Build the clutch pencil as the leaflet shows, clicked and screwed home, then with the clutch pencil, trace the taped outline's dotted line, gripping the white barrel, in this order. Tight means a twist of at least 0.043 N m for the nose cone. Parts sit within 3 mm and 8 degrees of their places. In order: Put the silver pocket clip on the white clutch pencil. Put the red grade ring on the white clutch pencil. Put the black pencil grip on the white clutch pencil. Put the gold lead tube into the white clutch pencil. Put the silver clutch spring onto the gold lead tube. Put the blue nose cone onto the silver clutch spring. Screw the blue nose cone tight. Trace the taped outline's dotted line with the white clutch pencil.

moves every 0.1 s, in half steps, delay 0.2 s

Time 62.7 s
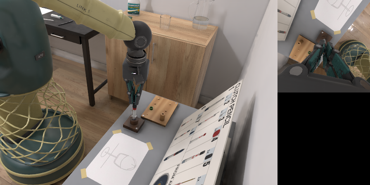C538 R503624402500600500404500528008e398511382

R500508500502608499500e514470572
R500508500500608500500e516474576
R500508500500610500500e518476582
R500506500500608500500
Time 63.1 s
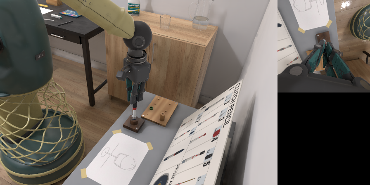C538 R503624402499600500454500589008e401503398

R500506500499608498500
R500506500499608498500
R500506500500610500500
R502506499500610500500
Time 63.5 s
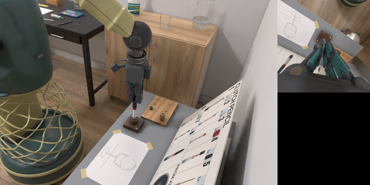C538 R503624402499600500532500595008e404498416

R502506499500608500500
R500506500499606498500
R500506500499602498500e526512578
R500506500500598500500e516510546
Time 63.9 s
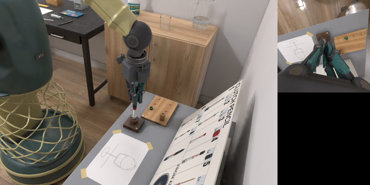C538 R503625402499600500591501542008e410498436

R502506499500596500500e507506516
R500506500500594500500e503502501
R500506500499576498500e499500492
R500506500499540498500
